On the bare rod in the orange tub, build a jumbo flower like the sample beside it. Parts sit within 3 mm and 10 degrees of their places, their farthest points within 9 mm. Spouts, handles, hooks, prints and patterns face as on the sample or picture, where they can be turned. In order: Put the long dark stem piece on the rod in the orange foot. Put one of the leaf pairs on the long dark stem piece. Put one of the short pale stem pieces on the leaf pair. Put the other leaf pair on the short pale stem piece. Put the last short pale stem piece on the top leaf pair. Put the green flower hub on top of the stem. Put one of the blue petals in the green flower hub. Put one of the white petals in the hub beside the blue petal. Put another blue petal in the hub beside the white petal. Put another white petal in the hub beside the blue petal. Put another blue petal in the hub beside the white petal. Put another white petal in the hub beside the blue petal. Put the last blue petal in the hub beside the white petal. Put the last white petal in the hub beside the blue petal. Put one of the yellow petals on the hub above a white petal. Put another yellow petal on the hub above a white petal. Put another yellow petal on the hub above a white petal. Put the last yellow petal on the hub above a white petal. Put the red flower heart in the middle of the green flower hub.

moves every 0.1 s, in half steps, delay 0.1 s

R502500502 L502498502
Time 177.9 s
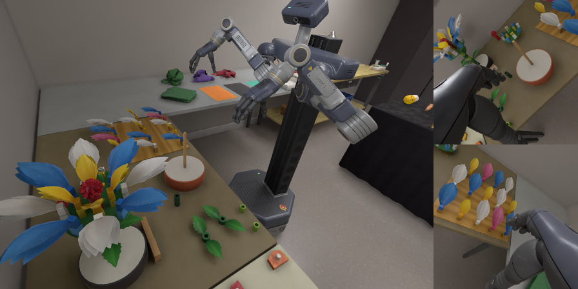C535 R486576527500600500406500467096t515488623i521606624m504606625r487607622l472604602e561566502 L534583419500600500594500533096t515512623i521394624m504394625r487393622l472396602e618575402

R502496502 L502494502
R501486504e500488500 L502486502e498488500
R501474504e498474500 L501472504e498474500
R501462504e500462500 L501460504e500462500
R501452504e498458500 L501452504e498458500
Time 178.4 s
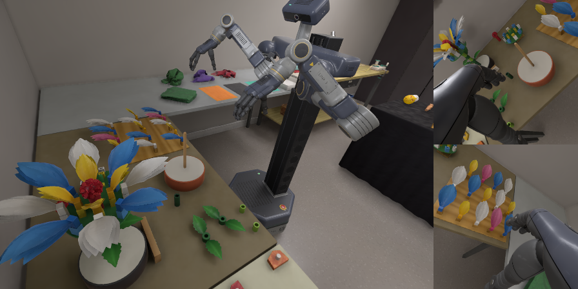C535 R486572526500600500406500467096t515488623i521606624m504606625r487607622l472604602e561564502 L534578419500600500594500533096t515512623i521394624m504394625r487393622l472396602e618572402

R502448502e496454501 L502448502e496454499
R502452502e498456500 L502452502e498456500
R502456502e500458500 L502456502e498458500
R502460502e500462500 L502460502e500462500
R502464502e500464500 L501462504e500464500
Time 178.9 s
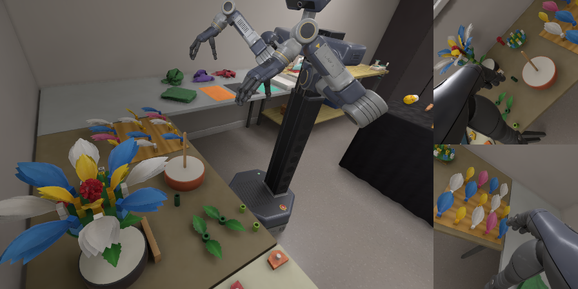C535 R486559526500600500406500467096t515488623i521606624m504606625r487607622l472604602e561551502 L534565419500600500594500533096t515512623i521394624m504394625r487393622l472396602e618560402

R501462504e500462500 L501462504e500462500
R501460504e500462500 L501460504e498462500
R501466504e500468500 L502464502e498468502
R502468502e498472500 L502468502e498470500
R502466502e498468500 L502466502e500468500
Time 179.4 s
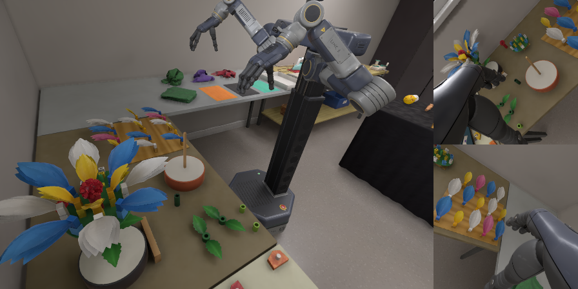C535 R486549527500600500406500467096t515488623i521606624m504606625r487607622l472604602e561541502 L534555419500600500594500533096t515512623i521394624m504394625r487393622l472396602e618549402

R501460504e500460500 L501460504e500460500
R501462504e500460500 L501460504e500462500
R502460502e500462500 L501458504e500462500
R502464502e500466500 L502464502e500466500
R502474502e502472498 L502474502e502474500
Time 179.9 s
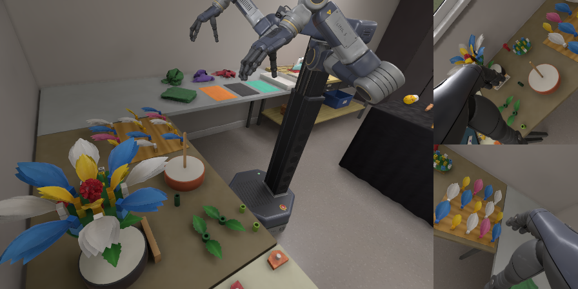C535 R486539526500600500406500467096t515488623i521606624m504606625r487607622l472604602e561530502 L534545419500600500594500533096t515512623i521394624m504394625r487393622l472396602e618539402

R501488504e502484498 L502486502e502484500
hold
hold
hold
L501496504
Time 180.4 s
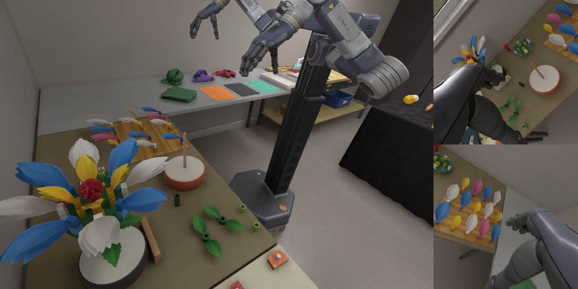C535 R486537527500600500406500467096t515488623i521606624m504606625r487607622l472604602e561527502 L534543419500600500594500533096t515512623i521394624m504394625r487393622l472396602e618535402

hold
R501496504
R497494508500502502500
R492492513499506506500
R485490520499508508500e477516502
R480486527498510510500e467520505
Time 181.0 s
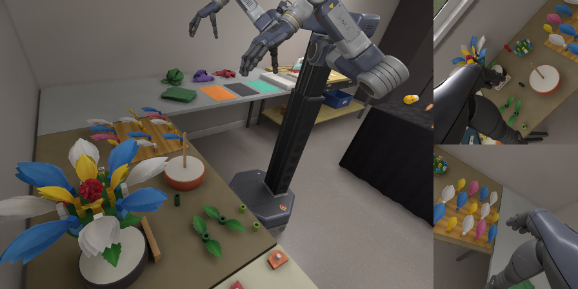C535 R484535528497600500405497469096t515488623i521606624m504606625r487607622l472604602e560527502 L534543419500600500594500533096t515512623i521394624m504394625r487393622l472396602e618535402

R473482532498514514500e465522507
R470476538497516518500e462524508
R467472545499518520500e454528511
R466470551499520522500e447534518
R463466555500522524500e442538523
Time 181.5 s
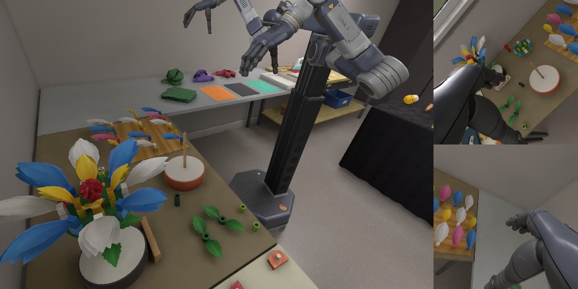C535 R475529538482598500403482484096t515488623i521606624m504606625r487607622l472604602e550533504 L534543419500600500594500533096t515512623i521394624m504394625r487393622l472396602e618535402

R464462559502522527500e436542530
R466460561504520529500e434548536
R468458562505520531500e432550546
R470458562505520531500e433552554
R473458558507518532500e435552563
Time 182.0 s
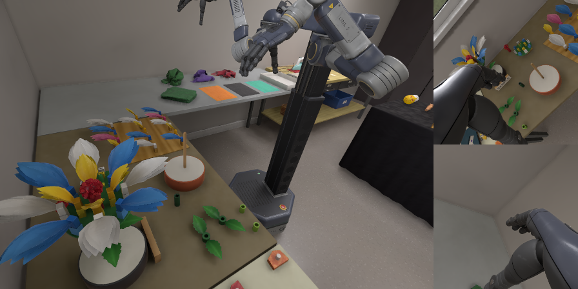C535 R465518554457590510410457502096t515488623i521606624m504606625r487607622l472604602e532545513 L534543419500600500594500533096t515512623i521394624m504394625r487393622l472396602e618535402

R477462555511514530500e438556571
R480468549514510528500e443558580
R482470540518508527500e450556587
R482474523523504524500e456556596
R485482506529500519500e464552600
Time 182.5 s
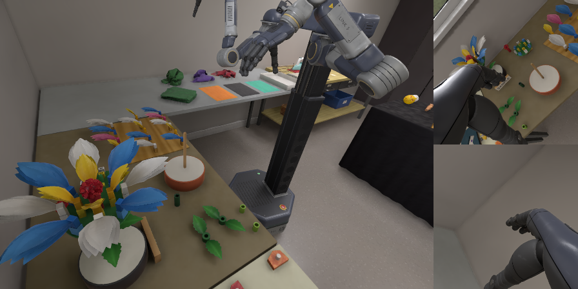C535 R457508567437573527425434503096t515488623i521606624m504606625r487607622l472604602e516559534 L534543419500600500594500533096t515512623i521394624m504394625r487393622l472396602e618535402

R483496491533496511500e474546599
R479510478536490506500e480538602
R472518471536482502500e485530605
R463522468535474499500e488518603
R460522469529466496500e490504602
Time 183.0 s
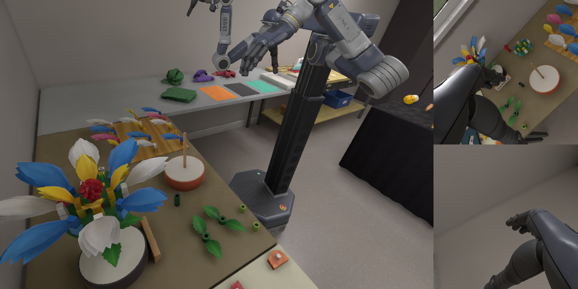C535 R450509562428556542432432473096t515488623i521606624m504606625r487607622l472604602e509571562 L534543419500600500594500533096t515512623i521394624m504394625r487393622l472396602e618535402

R462524474526464492500e491490598
R469528481522464489500e497486595
R474540488518466487500e505488594
R479548493515468482500e510488589
R486558502509470479500e517486586
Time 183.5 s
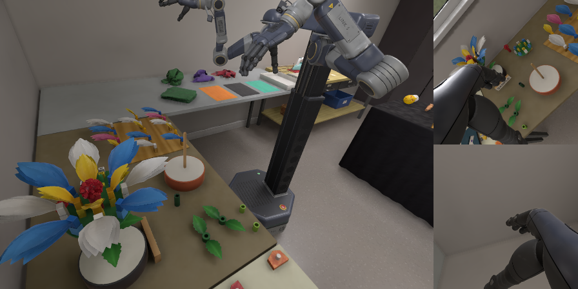C535 R440520555423557529440451436096t515488623i521606624m504606625r487607622l472604602e509569594 L534543419500600500594500533096t515512623i521394624m504394625r487393622l472396602e618535402

R492562511506472477500e525486587
R497566518502474474500e530486582
R504568523498478473500e533486574
R509568530494482471500e537486573
R515564533491484470500e540484567
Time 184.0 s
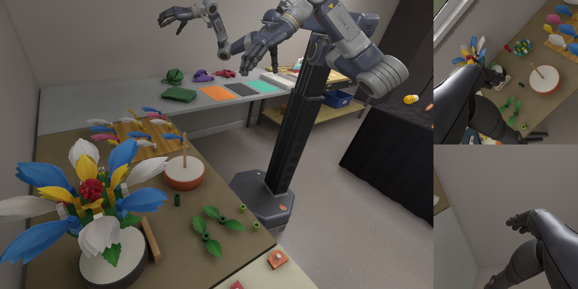C535 R439538558433573515445465424096t515488623i521606624m504606625r487607622l472604602e516566612 L534543419500600500594500533096t515512623i521394624m504394625r487393622l472396602e618535402

R521560536488488472500e543486561
R523554536486492473500e544488556
R524550538484494473500e545488550
R525542536482496475500e544488543
R525536536481498479500e542488539
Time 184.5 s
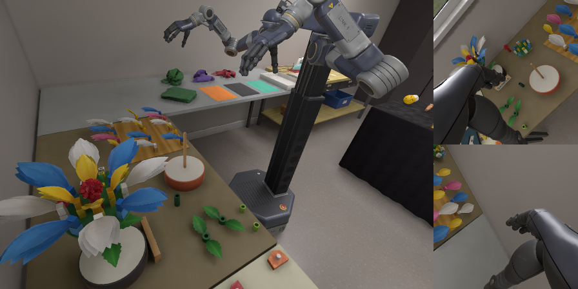C535 R445555567453589500444470423096t515488623i521606624m504606625r487607622l472604602e528562629 L534542419500600500594500533096t515512623i521394624m504394625r487393622l472396602e618535402

R525532534481500479500e541492535
R523526532483502481500e538492528
R522520530484502485500e535492524
R520516527484502487500e529492519
R517512523486504488500e526494516
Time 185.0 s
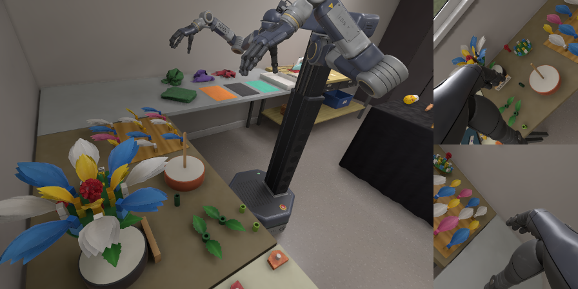C535 R452563576469594484438467429096t515488623i521606624m504606625r487607622l472604602e540560638 L534543419500600500594500533096t515512623i521394624m504394625r487393622l472396602e618535402

R513508518489504490500e519494511
R512506516491502493500e517496509
R508506511493502495500e515496508
R505502507
R504500503
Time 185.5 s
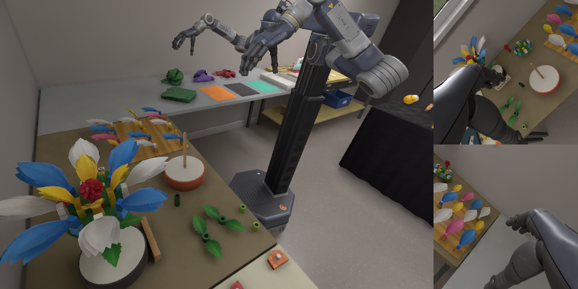C535 R455565580475594476433466434096t515488623i521606624m504606625r487607622l472604602e546559641 L534543419500600500594500533096t515512623i521394624m504394625r487393622l472396602e618535402

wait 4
R504498501
R506498501
hold
hold
R502498500
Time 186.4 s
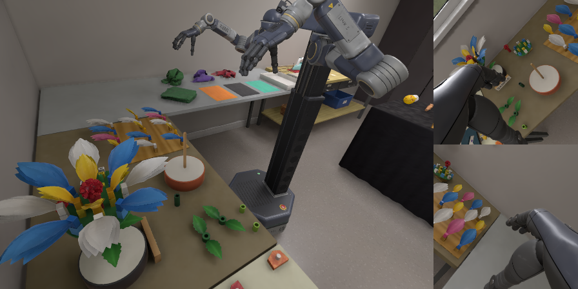C535 R455565580475594476433466434096t515488623i521606624m504606625r487607622l472604602e547559641 L534543419500600500594500533096t515512623i521394624m504394625r487393622l472396602e618535402

B503500504
B511499513
B520499526
B529499537
R493504495500500498500 B538499547
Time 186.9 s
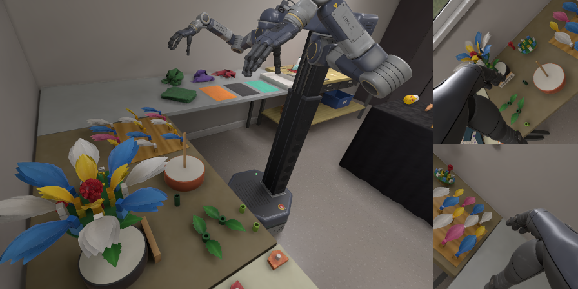C535 R448565570476594475437465430096t515488623i521606624m504606625r487607622l472604602e538559637 L535542414500600500592500538096t515512623i521394624m504394625r487393622l472396602e619535401

B545499556
R499500496 B550499563
B553500567
B555500570
B555500571
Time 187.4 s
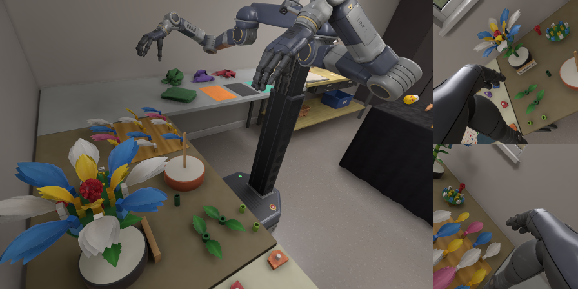C535 R418566521484594470455466418096t515488623i521606624m504606625r487607622l472604602e493559610 L539542390500600500581500558096t515512623i521394624m504394625r487393622l472396602e624535397

B554500570
B552500566
B547499560
B541499552
B533499542
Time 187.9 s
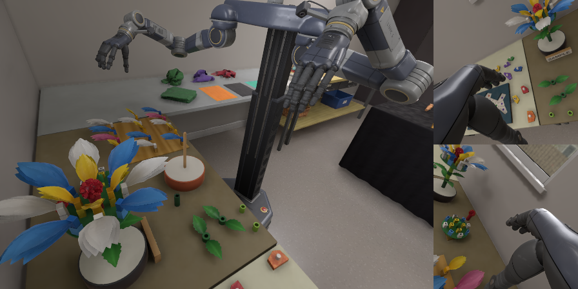C535 R401566463492594467477466409096t515488623i521606624m504606625r487607622l472604602e451559567 L550543366500600501564499577096t515512623i521394624m504394625r487393622l472396602e632535395

B525499532
B516499521
B507500509
hold
hold
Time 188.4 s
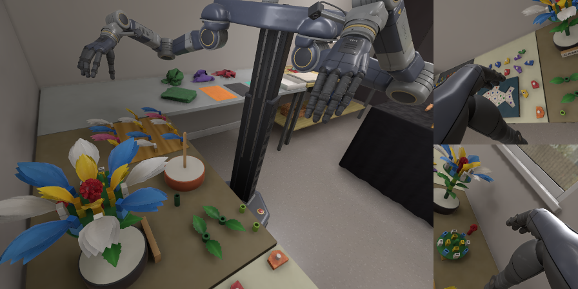C535 R399565442495594467485466407096t515488623i521606624m504606625r487607622l472604602e437559546 L556543358500600500557500582096t515512623i521394624m504394625r487393622l472396602e635535394

hold
hold
hold
hold
hold
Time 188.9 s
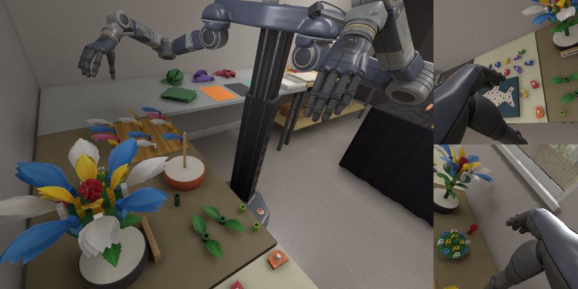C535 R399565442495594467485466407096t515488623i521606624m504606625r487607622l472604602e437559546 L556543358500600500557500582096t515512623i521394624m504394625r487393622l472396602e635535394

hold
hold
Li499500500m500505500r500501500
R500500500 L500500500i497500500m500529496r500518501l500505503
Li496500500m501553477r501548490l503533506
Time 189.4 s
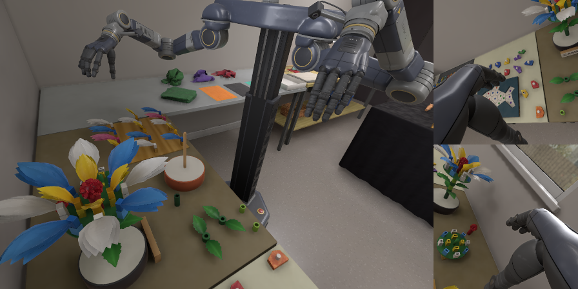C535 R399565443494594467485466407096t515488623i521606624m504606625r487607622l472604602e437559546 L556542359500600500557500582096t515512623i520394624m504397625r488394622l472396602e635535394

Li495500500m502552460r502562461l507560489
Lm502531456r502544450l507557460
Lm501511472r501517458l502529455
Ll501505470
Lm500500496r501500493l501499491
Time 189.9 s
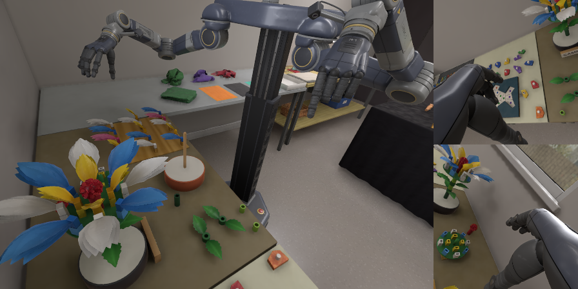C535 R399565442494594467485466407096t515488623i521606624m504606625r487607622l472604602e437559546 L556543358500600500557500582072t515512623i515395624m506456577r490460570l478462567e635535394

Ll501500498
Lm500500499r500500499l501500498
hold
Ll500500498
hold
L495506503t500494502i500512502
L481524507502498502500t500488502i500517502
L464544510503498505500t500489501i500515501
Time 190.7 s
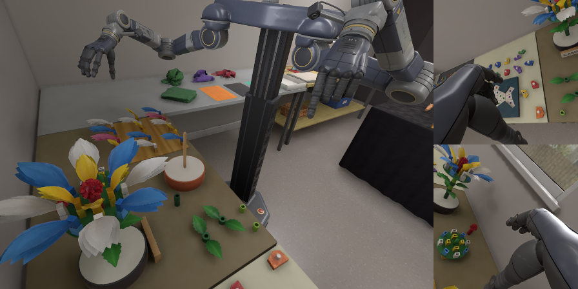C535 R399565442494594467485466407096t515488623i521606624m504606625r487607622l472604602e437559546 L556543359500600500557500582069t515511623i515398624m506457574r490460566l479461560e635535394

L447560514503498507500t500489500i500511500
L439570517505496507500t500491499i500511500
L435574516505496509500t500490500i500511500e474536484
L435576516505496509500t500489500i500512500
L436574518503496509500t500489500i500505500
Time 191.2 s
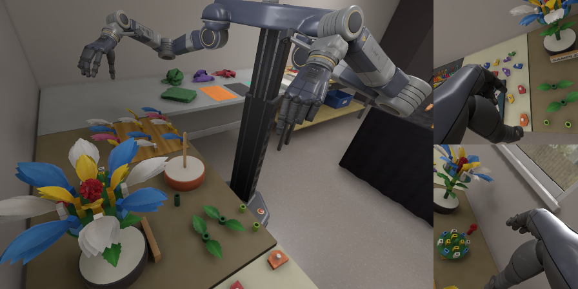C535 R399565442494594467485466407096t515488623i521606624m504606625r487607622l472604602e437559546 L541560362494600505555499584040t515493624i515420626m506457574r490460566l479461560e629544390

L436574518503496509500t500490500i500506500
L437574516505496509500t500491500
L437574516505496509500t500496499i501510498r500500499l500500499e459544489
L437576516503496509500t500500499i500501500l500499500e459540491
L437574514503496509500t500496499i500504499e452542494
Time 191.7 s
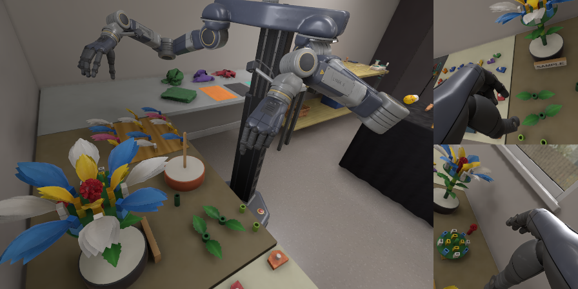C535 R399565442494594467485466407096t515488623i521606624m504606625r487607622l472604602e437559546 L520583367486599509551500586019t515479624i516432625m506457574r490460566l478461559e616559386

L437574516505496509500t501485497i501513497m500500498r500500498l501500498e452546498
L437574516505496509500t500501501i500499500m500500501r500500501l501500500e451546502
L437574516503496509500t499503501i499494501m500500501r500500501e451546504
L437574516503496509500t499506502l500500501e450546508
L437576516503496509500e449544512
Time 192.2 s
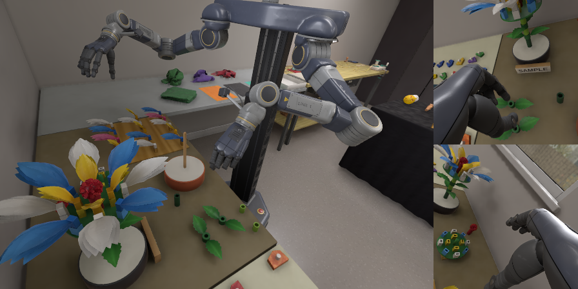C535 R399565442494594467485466407096t515488623i521606624m504606625r487607622l472604602e437559546 L504602371479597512548500588016t515476624i516433625m506457574r490460566l479461559e605569386

L437574514503496509500e449542514
L437576514503496509500e449540516
L439576515505494509500e451538518
L441576515505494509500e450534522
L447570514503496509500e454530521
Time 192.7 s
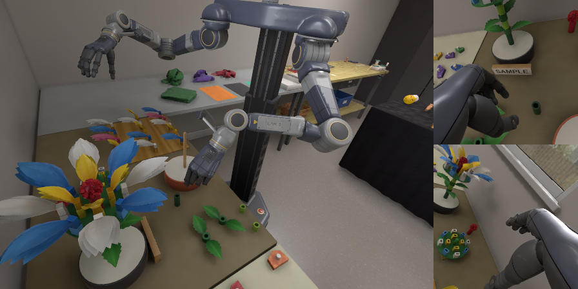C535 R399565442494594467485466407096t515488623i521606624m504606625r487607622l472604602e437559546 L485623376472595515545499589019t515477625i515430625m506457574r490460566l479461560e591580390

L462556510501498508500e467524519
L477538504501498506500e480516513
L492516501
L500502500
hold
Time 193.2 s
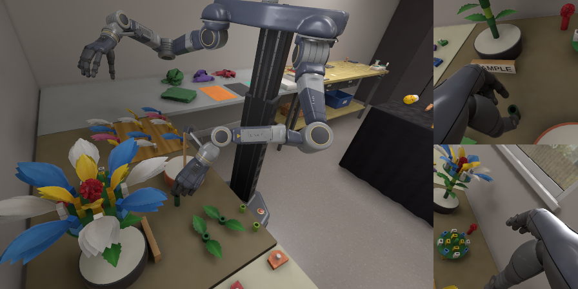C535 R399565442494594467485466407096t515488623i521606624m504606625r487607622l472604602e437559546 L475637378466593516543500590019t515477625i515430625m506457574r490460566l479461560e583586394

hold
hold
hold
L504496499
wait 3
L500522500
L498546500t500494500i500504500
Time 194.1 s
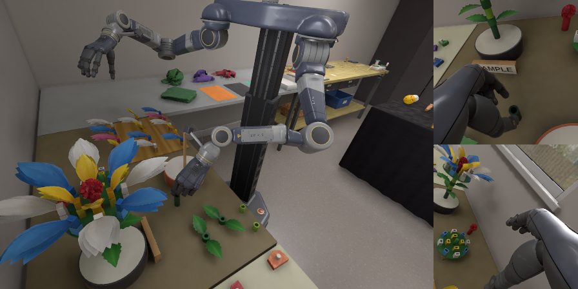C535 R399565442494594466485466407096t515488623i521606624m504606625r487607622l472604602e437559546 L475637378466593516543500590019t515477625i515430625m506457574r490460566l479461560e584586394

L498552502t500493500
L500544502t500493500i500504500e490510511
R504498501 L502526500t500494500i500505500e495504505
L504508501t500495500e498500502
Lt500495500i500505500e498500500
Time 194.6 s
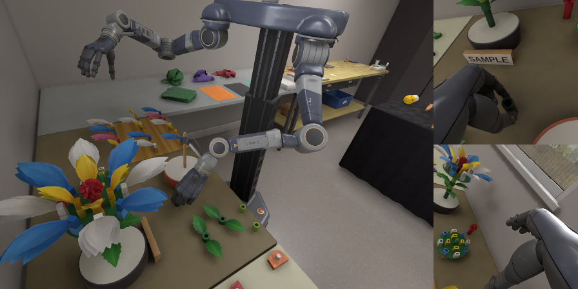C535 R399565442494594467485466407096t515488623i521606624m504606625r487607622l472604602e437559546 L475648378466593516543500590009t515469625i515434625m506457574r490460566l479461560e582589397

Lt500497499i500503499
Lt501493498i501507498m500500498r500500498l500500498
Lt501489496i502511497m500500497r500500497
L502494500m500500497l501500497
L502474502500504500500m500500497r500500497
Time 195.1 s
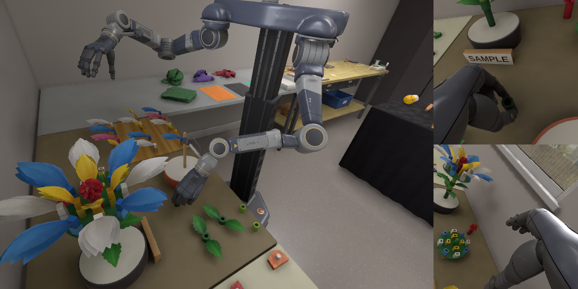C535 R399565442495594466485466407096t515488623i521606624m504606625r487607622l472604602e437559546 L475648378466593516543500590006t515467625i516436625m506457572r490460564l478461558e582589397

L503448507500510500500i501510497m500500497r500500497l501499497
L503422519500520500500t500491498i500509498m500500497e515464466
L503404531500528502500m500500497r500500497l500500498e517452456
L505398535500530500500t500492498m500500497l500500498e515446456
L504400539500530500500m500500497r500499497e509446459
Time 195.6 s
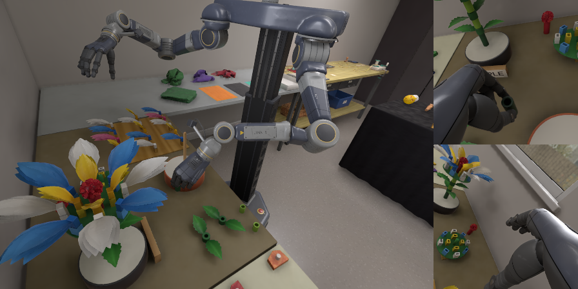C535 R399565442494594466485466407096t515488623i521606624m504606625r487607622l472604602e437559546 L475629383469593521557501582006t515467625i515436626m506456568r490460560l479460554e585582391

L503416535500526500500i501508498m500500497l500499498e503452466
L504432529502522500500e500460476
L502434527502520500500e498462477
L504430529500520500500t501492498m500499499r500498499e496458477
L504418539500526500500e494452477
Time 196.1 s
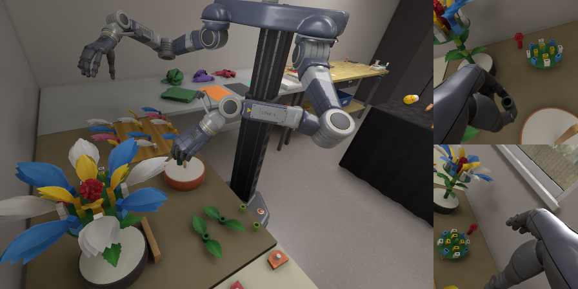C535 R399565442495594467485466407096t515488623i521606624m504606625r487607622l472604602e437559546 L475608392475593528574500567006t515467625i515436626m506456564r490459557l478459552e586570382

L505408547500530500500m500499500e490448476
L503412555500532500500e485452479
L503426559502530500500e482460485
L503456555502524500500
L504486551500520500500
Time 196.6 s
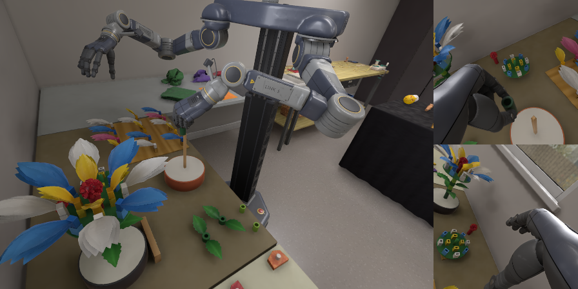C535 R399565442494594466485466407096t515488623i521606624m504606625r487607622l472604602e437559546 L476586406483593533589500545007t515467625i515436626m506455564r490457557l478459552e583557377

L506508539500516500500
L506520529502514500500
L503516517
hold
L502500500500502502500
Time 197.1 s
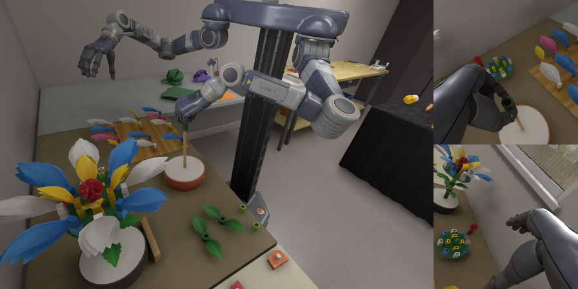C535 R399565442495594467485466407096t515488623i521606624m504606625r487607622l472604602e437559546 L477589414487593536594500534007t515467625i515436626m506455564r490457557l478459552e581558377

hold
L504498501500500500500
L504498501
L502500500
L502510500499500504500
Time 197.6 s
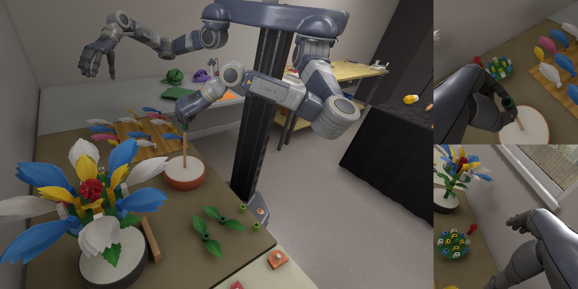C535 R399565442494594466485466407096t515488623i521606624m504606625r487607622l472604602e437559546 L477589414487593536594500533007t515467625i515436626m506455564r490457557l478459552e581558377

L504520501499500506500
L504524501e509514506
L504524501e506508503
L504534503
L502544500
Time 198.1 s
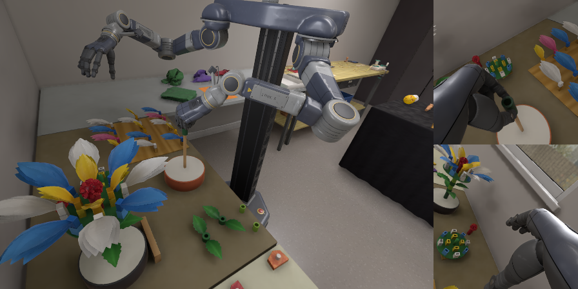C535 R399565442494594466485466407096t515488623i521606624m504606625r487607622l472604602e437559546 L477595414485592535594503533007t515467625i515436626m506455564r490457557l478459552e583561378

L502552500
L502554500
L504556501e506524513
L504556501e506522511
L502556500e506524513
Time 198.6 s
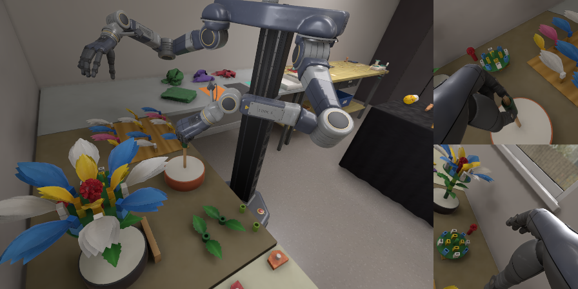C535 R399565442494594467485466407096t515488623i521606624m504606625r487607622l472604602e437559546 L477610414485592535594503533007t515467625i515436626m506455564r490457557l478459552e585569382

L502556500e504526515
L504556501e504524515
L504556501e501524516
L502556500e501522516
L504554501e500520514
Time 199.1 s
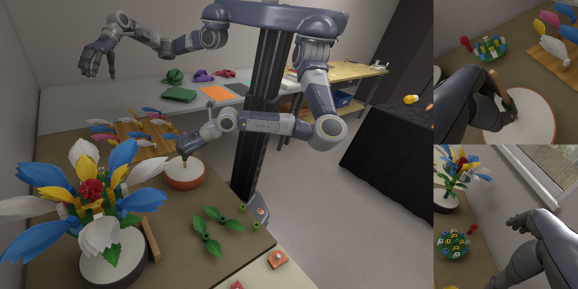C535 R399565442494594466485466407096t515488623i521606624m504606625r487607622l472604602e437559546 L477626414485592535594503533007t515467625i515436626m506455564r490457557l478459552e586576386

L504542501e498514510
L502528500
L502514500
hold
hold
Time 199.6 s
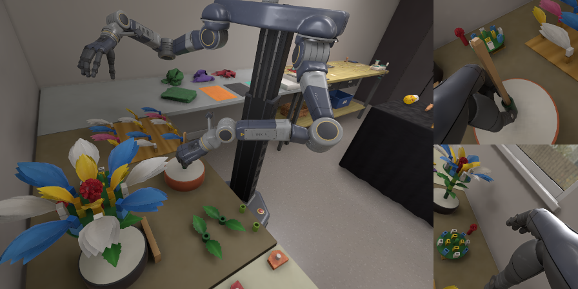C535 R399565442494594466485466407096t515488623i521606624m504606625r487607622l472604602e437559546 L477634414485592535594503533007t515467625i515436626m506455564r490457557l478459552e586579389

hold
Lt500496499i501504499
Lt501500500i500501500
Lt500502500i500499500
Lt500503500i500497500
Lt500504500i500496500
Lt500505500i500496500m500500502r500501502l500500502
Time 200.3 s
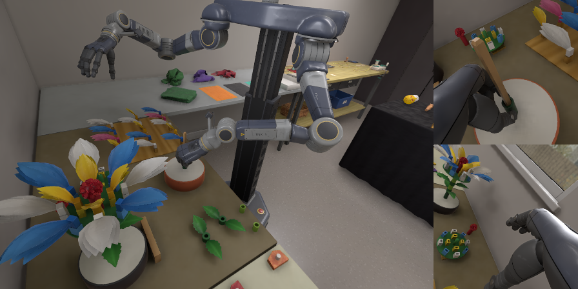C535 R399565442494594466485466407096t515488623i521606624m504606625r487607622l472604602e437559546 L477634414485592535594503533010t515470625i515435626m506455564r490457557l478459552e586579389

Lt500503500i500499500m500501505r500501504l500500503
Lm500500504l500501503
Lm500501506r500503504l501502503
Li500501499m500500505r500502504l501502503
L504486501t500503499i500498499m500501504l501501504
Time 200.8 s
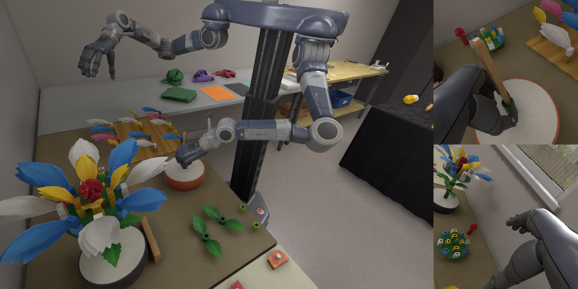C535 R399565442494594466485466407096t515488623i521606624m504606625r487607622l472604602e437559546 L477634414485592535594503533015t515474625i515432626m506456569r490459561l478460555e586579389

L504466499m500500502r500500502
L508454485t500503500m500500502r500500502
L515456466
L526472451500494500500t500503500i499497500r500499501e527472484
L535492447500488500500i500497500
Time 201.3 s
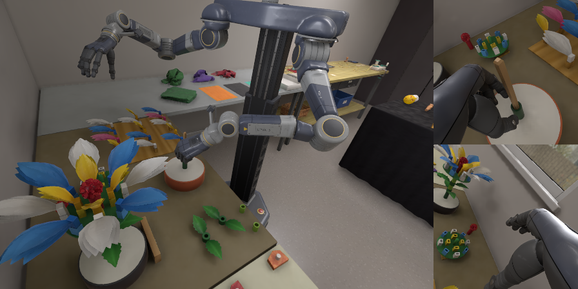C535 R399565443495594466485466407096t515488623i521606624m504606625r487607622l472604602e437559546 L478626410485592535594503533019t515477624i515430625m507457574r490461565l479461559e589575386

L548508441500480500500
L562520431500470498500
L569526424500466498500e566516531
L571528422500464498500e562512532
L571528420500464498500e555514535
